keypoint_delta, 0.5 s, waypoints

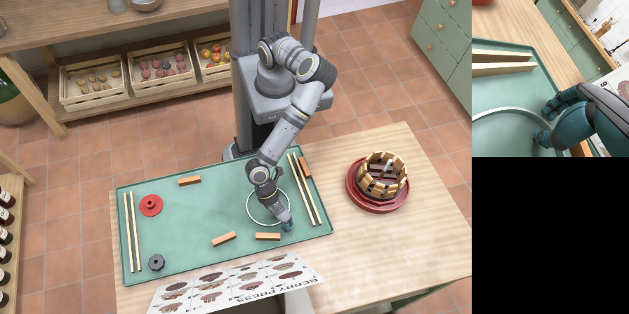R 84 1111 431, 0 100 0, 58 0 -81, 24, tips 12 21 105, 20 58 106, 6 58 105. Base. Camera 1128, -5 85 52, 100 5 0

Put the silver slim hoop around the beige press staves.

R500501500507501489492501511t500506500i500491499m500493500 B500500500
